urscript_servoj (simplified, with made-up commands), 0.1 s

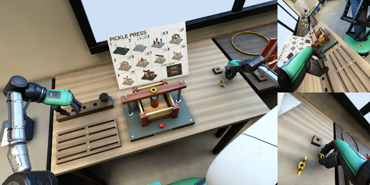R joints 36 47 -32 75 37 -54 28, 596 -402 10, 0 0 -100, 97 -22 0, 13, tips 15 31 125, 24 59 126, 7 59 126, -10 40 66, -22 39 60. L joints 71 61 -54 59 110 -101 -91, 490 424 197, 0 0 -100, 2 100 0, 19, tips 15 -30 125, 24 -64 125, 7 -64 125, -9 -40 66, -22 -39 59. Torso joints 305. Base. Camera 70 183 796, 59 -6 -81, -24 -97 -10
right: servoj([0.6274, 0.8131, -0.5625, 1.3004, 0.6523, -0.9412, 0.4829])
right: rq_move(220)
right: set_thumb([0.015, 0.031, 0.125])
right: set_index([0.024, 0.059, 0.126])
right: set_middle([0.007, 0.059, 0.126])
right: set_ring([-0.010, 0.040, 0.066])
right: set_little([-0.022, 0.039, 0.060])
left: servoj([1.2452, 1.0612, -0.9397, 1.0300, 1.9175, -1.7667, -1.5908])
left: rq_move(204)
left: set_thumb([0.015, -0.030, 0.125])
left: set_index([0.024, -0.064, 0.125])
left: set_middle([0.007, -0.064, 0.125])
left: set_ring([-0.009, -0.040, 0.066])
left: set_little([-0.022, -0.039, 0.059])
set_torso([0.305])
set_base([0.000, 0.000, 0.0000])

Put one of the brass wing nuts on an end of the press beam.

right: servoj([0.6275, 0.8128, -0.5629, 1.2996, 0.6524, -0.9410, 0.4826])
right: rq_move(255)
right: set_thumb([0.016, 0.039, 0.123])
right: set_index([0.023, 0.055, 0.125])
right: set_middle([0.006, 0.057, 0.125])
right: set_little([-0.021, 0.039, 0.058])
left: set_thumb([0.015, -0.030, 0.124])
left: set_index([0.024, -0.063, 0.125])
left: set_little([-0.021, -0.039, 0.059])
set_base([0.000, 0.000, 0.0001])
